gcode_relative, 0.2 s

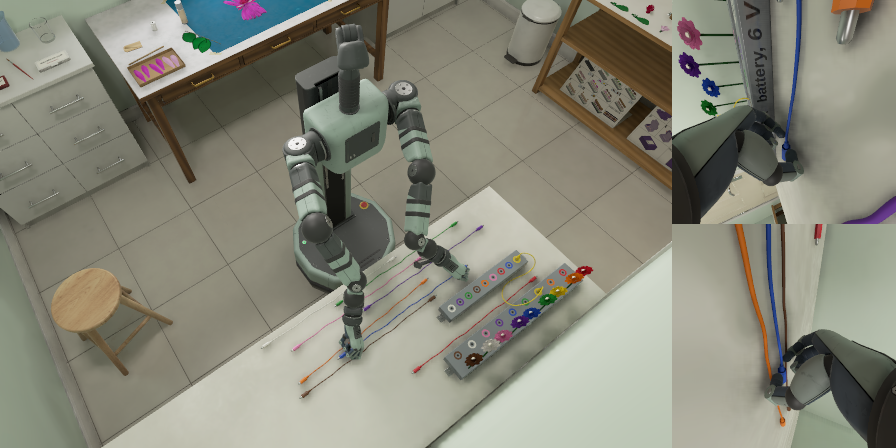R 608 -418 2, 1 -65 -76, 100 0 1, 12, tips 14 22 90, 14 57 91, 5 37 63, -9 33 55. L 607 98 1, -1 65 -76, -100 -1 1, 12, tips 14 -22 90, 14 -57 91, 5 -36 62, -8 -34 56. Base. Camera 956 -651 1570, -43 27 -86, 57 82 -3

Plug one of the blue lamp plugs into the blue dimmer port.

T1 G91 G1 X0.0 Y0.0 Z0.0 A0.0 B0.0 C0.0 S10.9
T1 M100 (thumb) 0.1 1.2 0.6
T1 M100 (index) 0.1 -0.8 1.0
T2 G91 G1 X-0.3 Y0.2 Z-0.1 A0.0 B0.0 C0.0 S10.7
T2 M100 (thumb) -0.1 -0.9 0.0
T2 M100 (index) 0.3 1.4 -0.1
